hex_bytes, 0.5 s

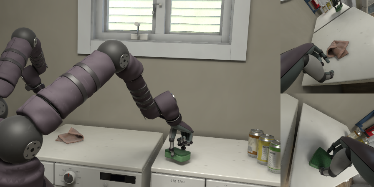R 173 424 1309, -1 100 0, 72 1 69, 27, tips 15 10 140, 15 68 142, 7 35 78, -9 33 69, -22 32 61. L -453 373 1624, 0 100 0, -100 0 -7, 15, tips 15 -20 139, 15 -64 140, 7 -35 80, -9 -32 70, -22 -32 63. Camera 467, 1 14 99, 100 -4 0

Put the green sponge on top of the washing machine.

7F67F687C800800800E638008008008008008008008008008008008008008008008007FF800800800800DF1800800800800800800800800800800800800800800800
